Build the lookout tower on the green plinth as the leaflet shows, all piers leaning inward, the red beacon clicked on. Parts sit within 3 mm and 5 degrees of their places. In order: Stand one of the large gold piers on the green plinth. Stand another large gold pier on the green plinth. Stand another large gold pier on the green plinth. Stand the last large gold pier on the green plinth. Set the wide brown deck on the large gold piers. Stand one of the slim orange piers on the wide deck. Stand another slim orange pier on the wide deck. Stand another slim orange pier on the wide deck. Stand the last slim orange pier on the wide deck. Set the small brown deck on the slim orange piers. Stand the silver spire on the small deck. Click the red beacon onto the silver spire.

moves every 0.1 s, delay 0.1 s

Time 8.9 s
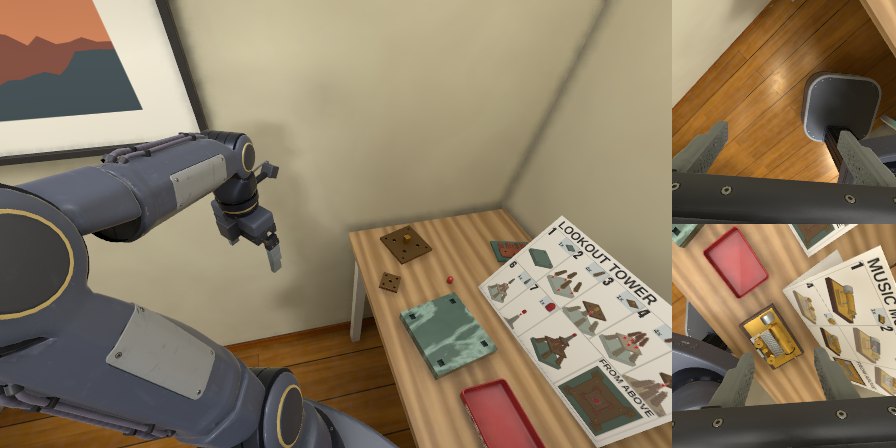C545 R610612255505600494597494477059e551536206 L456624346500600500582500442110e444539274

R548510469499493498500
R550510473499493498500
R552510475498492498500
R553510477498492498500
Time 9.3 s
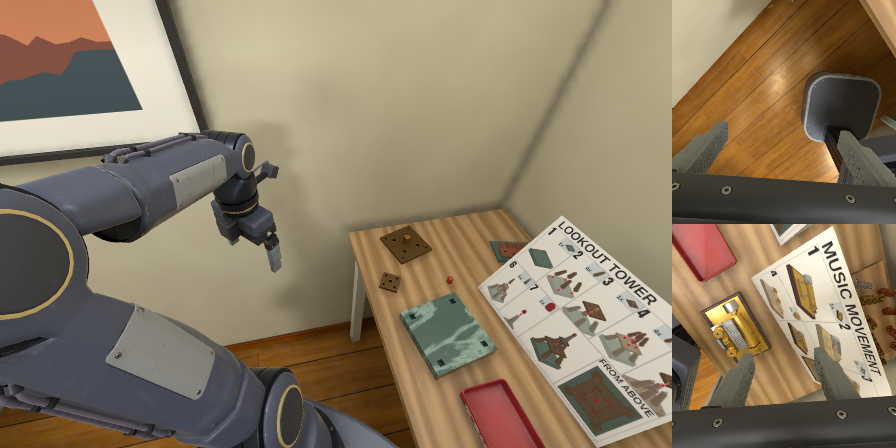C545 R630617244507600493599493488059e565537203 L456624346500600500582500442110e443539274

R554510477499492498500
R554510477499493499500
R553510477498493499500
R552510478498493498500e542521486
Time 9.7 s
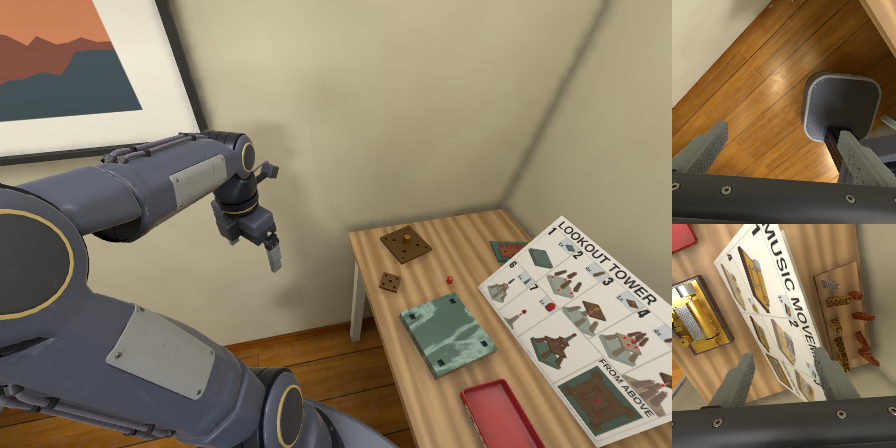C545 R651621235508599492600492500059e583543198 L456624346500600500582500442110e443539274

R553510478499492498500
R554510477499492498500
R553512478499492498500
R551514479499493498500
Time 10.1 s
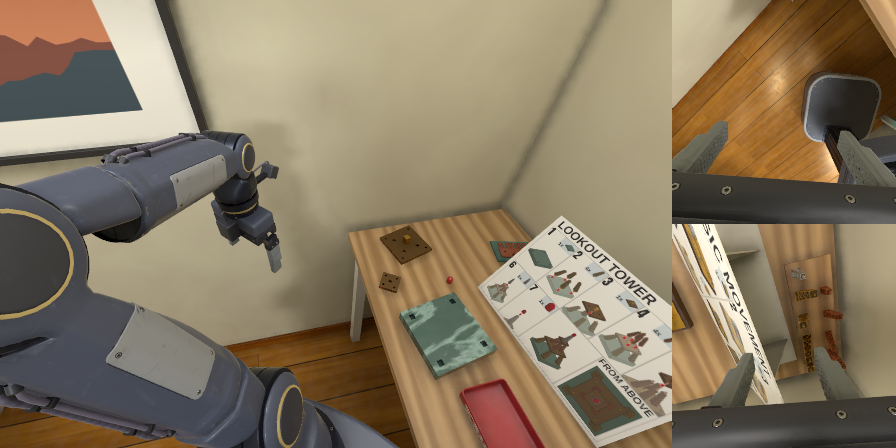C545 R673627226510599491599491512059e600554194 L456624346500600500582500442110e443539274

R544524481499494498500
R537535484499495498500
R524546489e524528494
R511550496500499498500e518523494
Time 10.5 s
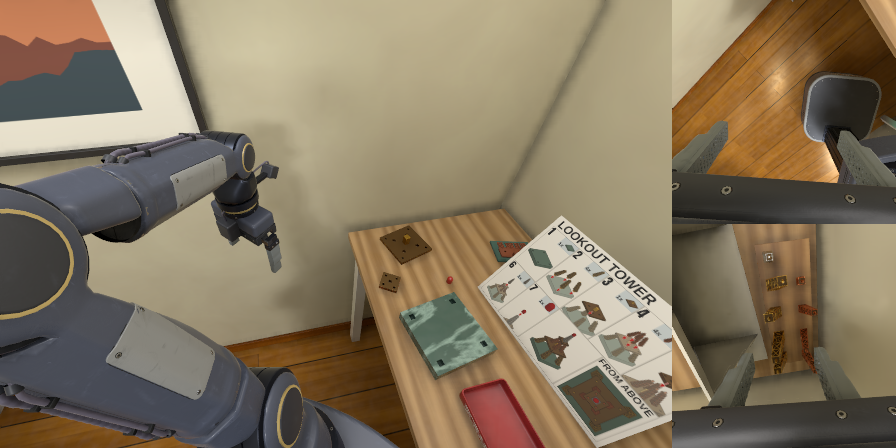C545 R688641220512599490598490519059e612566192 L456624346500600500582500442110e443539274

R503555498e515521494
R499553499500500499500e514520496
R498548498
R497539497
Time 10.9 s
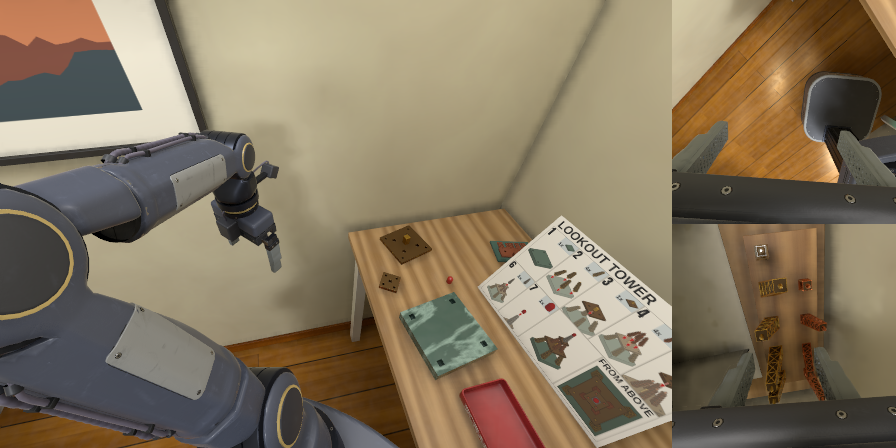C545 R689663219513599490598489519059e618575190 L456624346500600500582500442110e443539274

R496528496
R497516497
R498507498
hold
